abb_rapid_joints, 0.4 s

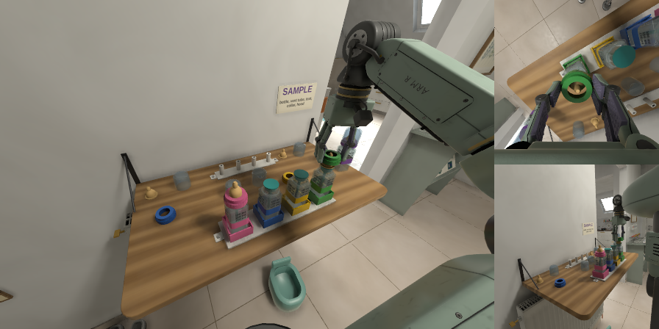R joints 61 118 -65 86 -61 113 -155, 682 -84 170, 0 0 -100, -22 98 0, 53. Torso joints 618. Base. Camera 241 26 406, 79 24 -57, 29 -96 0
MoveAbsJ [60.9,117.5,-65.3,86.1,-61.4,113.4,-155.0], vmax, fine, tool0;
g_MoveTo 53.3;
Set_torso [618.3];
Set_base [0.0,0.0,0.0];

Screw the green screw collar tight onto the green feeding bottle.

MoveAbsJ [61.3,116.9,-65.5,87.5,-61.7,112.7,-154.4], vmax, fine, tool0;
g_MoveTo 51.4;
Set_base [0.0,0.2,0.0];
